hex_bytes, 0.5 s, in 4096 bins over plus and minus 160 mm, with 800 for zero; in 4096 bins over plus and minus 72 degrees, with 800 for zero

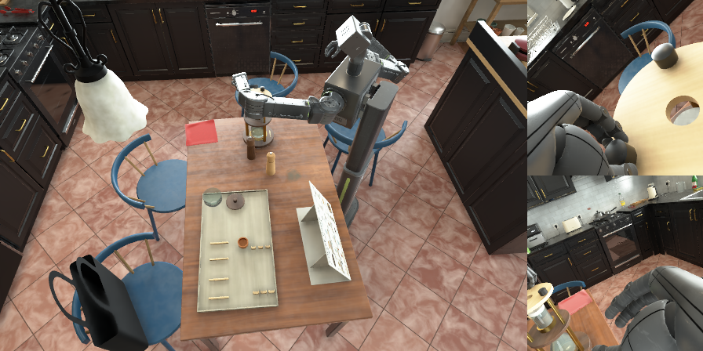R 378 1068 1620, -53 50 -68, -79 0 62, 27, tips 13 20 105, 18 59 106, 3 59 106, -11 60 102, -23 61 92. L -109 1167 1380, -1 100 -2, 3 -2 -100, 18, tips 14 -24 104, 20 -55 105, 5 -55 105, -8 -34 49, -18 -34 44. Base. Camera 1516, 0 81 58, 100 0 0

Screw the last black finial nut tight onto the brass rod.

7FF805800800800800A9E8008008008008008008008008008008008008008008008068017FD80E7FFC6CF7C8107A47DC7FD8367F38038387E97F47EB7E8800800800800800800
